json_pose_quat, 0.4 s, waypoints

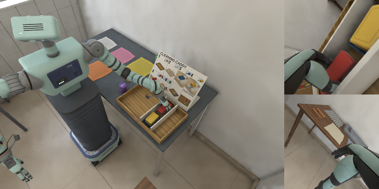R 364 -425 1003, 0 0 -100, 100 0 0, 81, tips 13 -10 103, 18 89 104, 3 90 105. L 532 420 856, 1 18 -98, -100 1 -1, 42, tips 13 -12 105, 18 -66 105, 3 -66 105. Base. Camera 908 -165 1858, -45 43 -78, 69 72 0
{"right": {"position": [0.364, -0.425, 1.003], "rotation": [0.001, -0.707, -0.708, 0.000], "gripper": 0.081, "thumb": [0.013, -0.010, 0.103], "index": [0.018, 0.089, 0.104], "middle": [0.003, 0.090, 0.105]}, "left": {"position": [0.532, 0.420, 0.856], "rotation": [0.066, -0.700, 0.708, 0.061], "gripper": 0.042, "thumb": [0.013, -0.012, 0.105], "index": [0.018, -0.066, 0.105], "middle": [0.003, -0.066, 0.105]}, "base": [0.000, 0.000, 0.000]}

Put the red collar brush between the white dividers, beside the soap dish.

{"right": {"position": [0.365, -0.425, 1.003]}, "left": {"position": [0.533, 0.421, 0.849], "rotation": [0.064, -0.700, 0.709, 0.063], "gripper": 0.027, "thumb": [0.014, -0.042, 0.097], "index": [0.017, -0.045, 0.100], "middle": [0.003, -0.055, 0.102]}}
